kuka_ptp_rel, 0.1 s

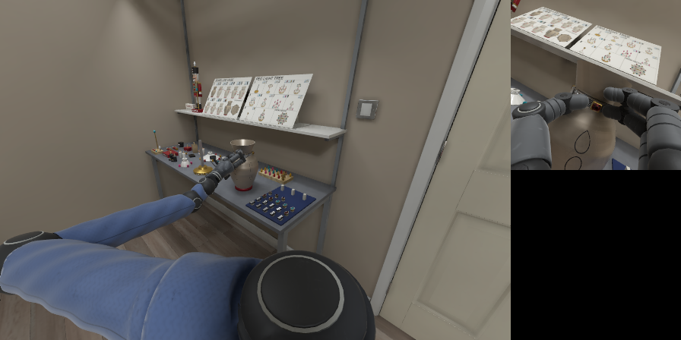R joints 82 -3 102 110 -27 -4 -9, 471 -986 969, -15 -95 28, -89 25 37, 21, tips 0 -23 159, 15 21 160, -15 21 160. Torso joints 432. Base. Head -72 22. Camera 84 -94 1284, 28 -88 -38, -95 -31 0

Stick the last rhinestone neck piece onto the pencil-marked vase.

PTP_REL {A1 -0.16, A2 -0.05, A3 0.10, A4 0.01, A5 -0.06, A6 0.09, A7 0.17}
GRIP(21.6)
SET_torso({t1 0.8})
